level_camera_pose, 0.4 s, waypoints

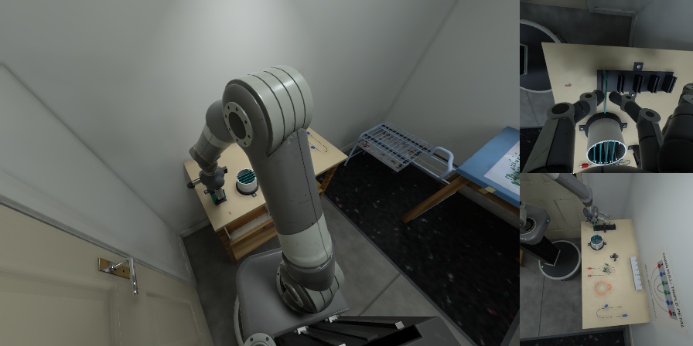R -202 686 454, -6 99 10, -52 -12 84, 7, tips 0 -16 176, 30 125 157, 0 15 178, -30 123 158. Camera 777, 0 77 64, 100 0 0
R449671363494599510448488584007t500500500i500500500m500500500r500500500

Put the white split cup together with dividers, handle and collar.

R449671363493599510448488584000t500504500m500496500r500502498
